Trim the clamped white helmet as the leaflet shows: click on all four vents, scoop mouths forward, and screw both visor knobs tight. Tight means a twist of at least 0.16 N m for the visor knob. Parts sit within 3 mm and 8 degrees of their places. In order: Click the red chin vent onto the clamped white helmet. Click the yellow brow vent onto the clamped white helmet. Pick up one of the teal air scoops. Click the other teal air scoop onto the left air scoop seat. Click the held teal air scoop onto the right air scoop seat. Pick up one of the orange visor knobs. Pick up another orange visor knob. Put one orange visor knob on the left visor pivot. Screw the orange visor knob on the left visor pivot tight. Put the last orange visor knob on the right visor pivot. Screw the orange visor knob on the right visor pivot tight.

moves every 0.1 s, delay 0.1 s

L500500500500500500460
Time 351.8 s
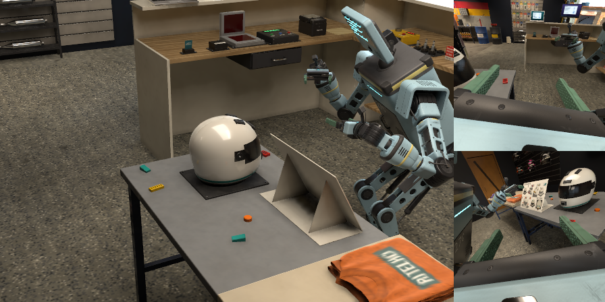C525 R615721933486507401401502515110e669779984 L618719801454507589588519544110e710754749

L499493499
L498481498499499498500
L494469494497496495500
L490460490495492491500
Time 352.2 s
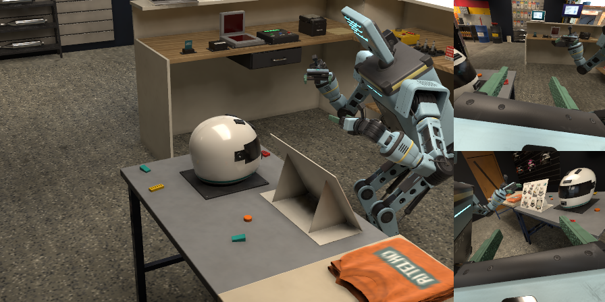C525 R615721933486507401401502515110e669779985 L617714800453509588588518545073e709751747

L489462488495490490500
L489470489495490491500
L489476489495491491500
L489479488495491491500e491469494
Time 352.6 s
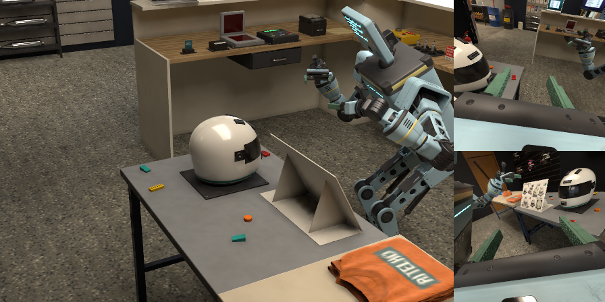C525 R615721933486507401401502515110e669779984 L612699796444524579583509555070e707730738

L487481486495489490500e482483498
L485482485495488490500e473491501
L484484483495487489500e469492503
L482489481494484487500
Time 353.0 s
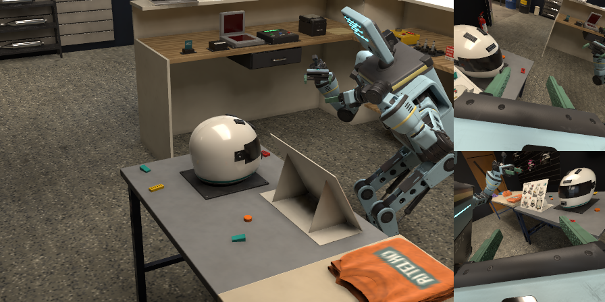C525 R615721933486507401401502515110e669779985 L607690789437539567573502568070e699721737

L481494479493481487500
L482499479492480488500
L484506480493480488500
L486512482493480489500
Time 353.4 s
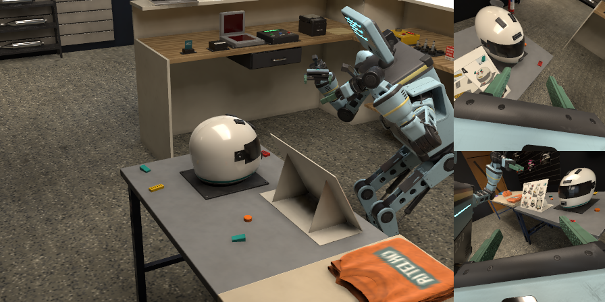C525 R615721933486507401401502515110e669779984 L599689780430557543551497586070e687715738

L489515484494482491500
L493514489495486494500
L497511494497491496500
L499505498498496498500
